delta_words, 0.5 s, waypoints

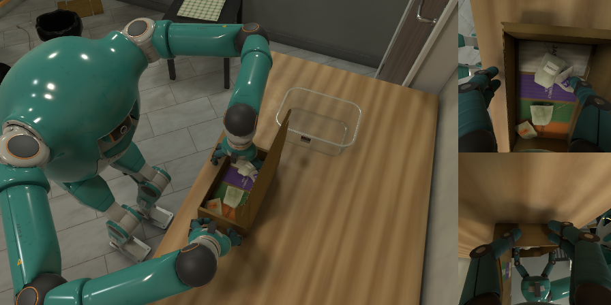R -23 788 330, 13 78 61, -97 -3 24, 43, tips 0 -30 145, 12 29 147, -12 30 146. L 31 795 514, 1 99 13, 92 4 -39, 114, tips 0 66 145, 12 -65 147, -12 -65 147. Base. Camera 818, 0 82 58, 100 -1 0

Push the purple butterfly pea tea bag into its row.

R right 8 away 16 tipaway 0 open 2t500498501i500500500m500500500 L left 1 down 2 tipleft 1 close 1t500500500i500500500m500501500 B500500500
